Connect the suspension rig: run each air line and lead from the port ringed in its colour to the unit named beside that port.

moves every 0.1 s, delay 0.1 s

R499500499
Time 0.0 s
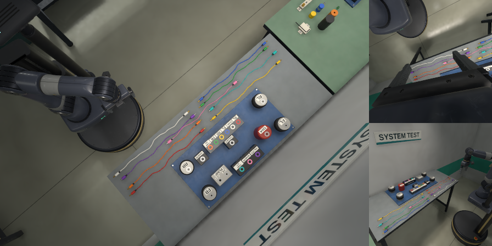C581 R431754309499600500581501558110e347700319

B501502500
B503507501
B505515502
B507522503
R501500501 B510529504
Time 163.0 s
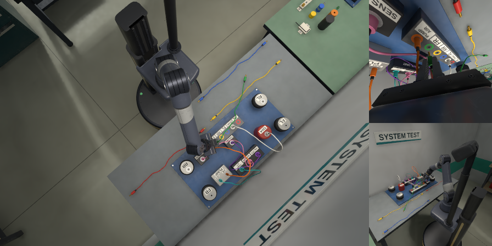C581 R545819269555582515473500596012e493715321

R499501501
hold
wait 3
R500499501
R500499502
hold
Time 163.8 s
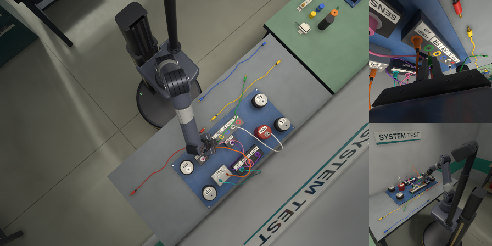C581 R545819269555582515473500596012e493715320

hold
hold
R500503501
R500506502
R500508502
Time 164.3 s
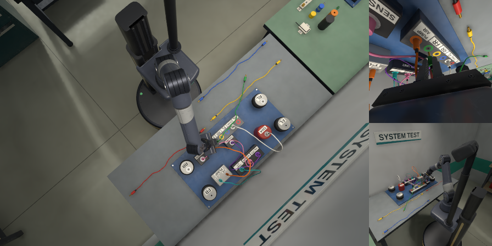C581 R545820270555582515473500596012e493715320

R500508502
R500507501
R499506500
R499506500
R500506501
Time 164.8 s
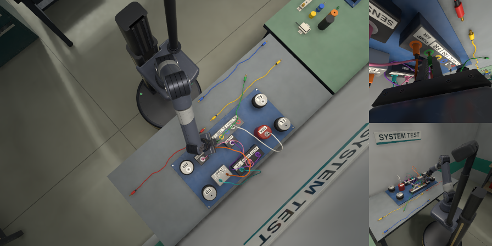C581 R545824270555582515473501596012e494716318

R500504501
hold
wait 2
R500509501
R500514501500501502500
R500516501
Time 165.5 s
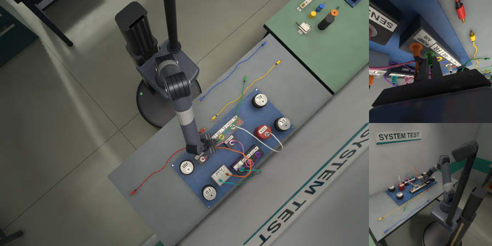C581 R545826270555582515473501596012e495717317

R500517501500500503500
R501518501
R501518501
R501515501
hold
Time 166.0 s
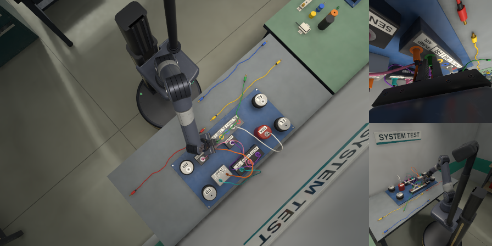C581 R545827270555582515473501596012e495718316

R500511501
R500506501501500501500
R500502501
R500498501501500500500
R500497501
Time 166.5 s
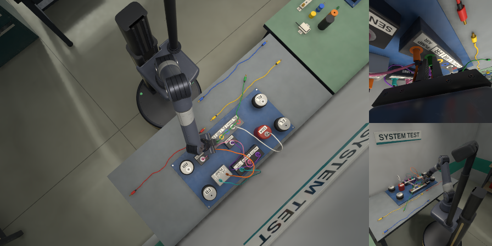C581 R545827270555582515473500596012e495718317

hold
hold
R499499501500500500500
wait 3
R499499501500500500500
hold
